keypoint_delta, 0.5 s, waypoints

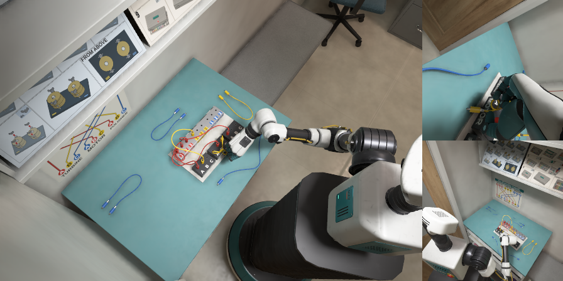R 152 1205 494, -35 91 24, -50 4 -87, 13, tips 18 27 106, 17 67 108, 7 43 74, -10 40 66, -21 39 60. Base. Camera 1272, 5 91 41, 100 -5 0

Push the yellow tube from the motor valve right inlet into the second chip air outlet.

R484549508500499499503499507t500500500i500499500m500500499l500500500 B500500500
